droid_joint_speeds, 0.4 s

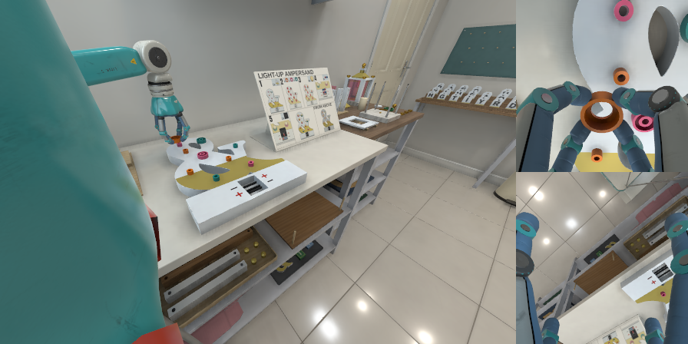R joints 99 16 -53 88 98 -109 5, 351 48 383, 0 0 -100, 0 100 0, 126, tips 0 -73 123, 72 0 123, 0 72 123, -72 0 123. L joints -20 61 25 99 -116 97 33, 244 637 98, 0 1 -100, 73 68 1, 31, tips 0 21 122, 21 0 123, 0 -23 122, -23 0 122. Torso joints 526. Base. Head 52 34. Camera 131 69 318, 51 65 -57, 78 -62 0

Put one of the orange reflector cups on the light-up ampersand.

[0.00, 0.00, 0.00, 0.00, 0.00, 0.00, 0.00, 0.00, 0.000, 0.000, 0.000, 0.000, 0.000, 0.000, 0.000, 0.000, 0.000, 0.000, 0.000, 0.000, 0.19, 0.03, -0.16, -0.18, -0.03, -0.04, -0.03, 0.87, 0.000, 0.000, 0.000, 0.000, 0.000, 0.000, 0.000, 0.000, 0.000, 0.000, 0.000, 0.000, 0.000, 0.000, 0.000, 0.000, 0.00, 0.00]
